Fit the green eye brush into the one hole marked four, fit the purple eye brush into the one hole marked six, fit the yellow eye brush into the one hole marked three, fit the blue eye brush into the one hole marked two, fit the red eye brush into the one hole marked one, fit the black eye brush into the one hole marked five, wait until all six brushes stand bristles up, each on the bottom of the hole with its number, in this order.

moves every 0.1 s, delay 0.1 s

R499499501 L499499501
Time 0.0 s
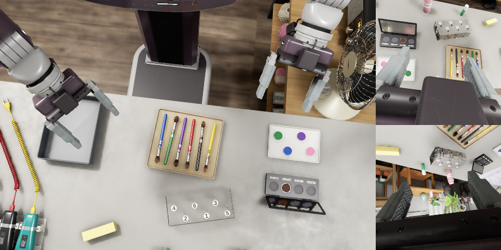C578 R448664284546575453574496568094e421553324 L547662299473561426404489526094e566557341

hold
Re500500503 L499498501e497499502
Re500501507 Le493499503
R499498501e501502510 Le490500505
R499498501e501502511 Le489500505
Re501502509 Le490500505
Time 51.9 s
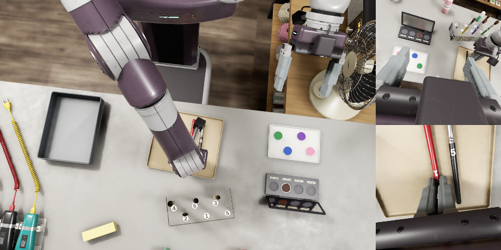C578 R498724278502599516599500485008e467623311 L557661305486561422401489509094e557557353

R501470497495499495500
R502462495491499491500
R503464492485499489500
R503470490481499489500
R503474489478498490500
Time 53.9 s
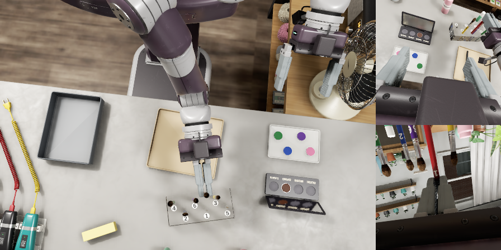C578 R508681249513520403599500513008e478608326 L557661305486561422401489509094e557557353

hold
R499500501500500500500
R500500500
R501500494
R501501488500500499500
R502502483
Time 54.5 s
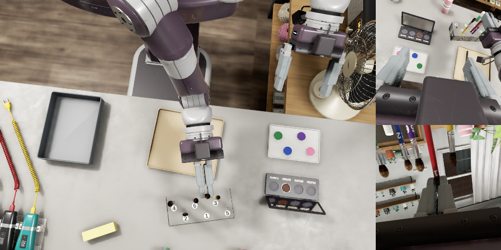C578 R508681248512518402599500512008e478611326 L557661305486561422401489509094e557557353

R502504483
R502505487
R501506491
R501506496
R500508500
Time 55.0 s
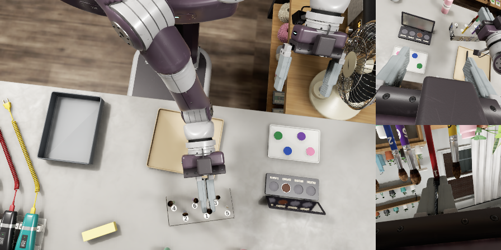C578 R510684240512517402599500512008e477616322 L557661305486561422401489509094e557557353

R499508502
R499509502
R499510501
R499513501
R499514501
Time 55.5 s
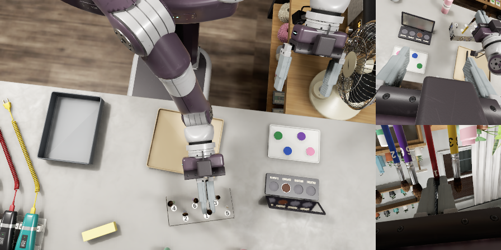C578 R510688239512517402599500512008e477621322 L557661305486561422401489509094e557557353

R499515501
R499514502
R499511502
R499507501
R499504501
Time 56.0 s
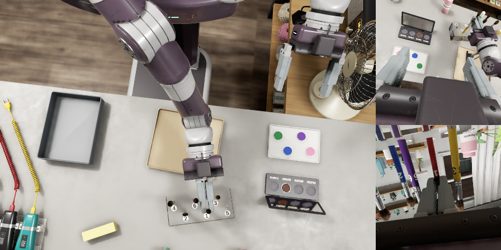C578 R510697239512517402599500512008e477629323 L557661305486561422401489509094e557557353

R499502501
hold
hold
hold
R499502501501500500514
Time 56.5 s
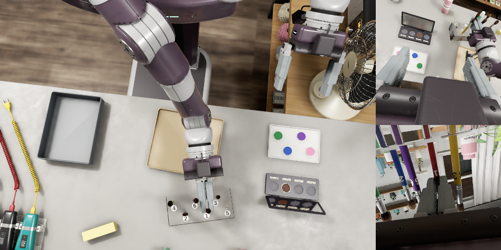C578 R510698239512517402599500512008e476631323 L557661305486561422401489509094e557557353

R499502501500500500505
hold
hold
R499498501
hold
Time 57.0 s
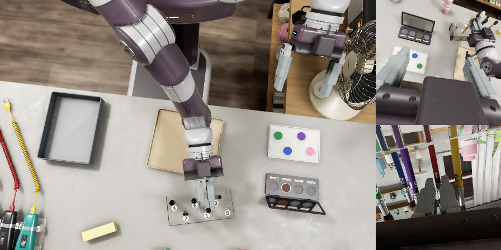C578 R510698239512517402599500512013e476631323 L557661305486561422401489509094e557557353

hold
hold
R498497506502499501500
R497495513504499503500
R497492520505498505500
R496490527506497506500
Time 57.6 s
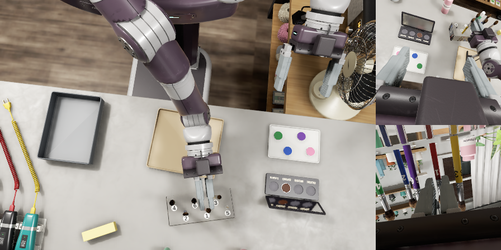C578 R509697242513520403599501513013e477627323 L557661305486561422401489509094e557557353

R495488536508497508500
R494490544512499508500
R495500548517504506500
R496511550521510504517
R498521548523515502500
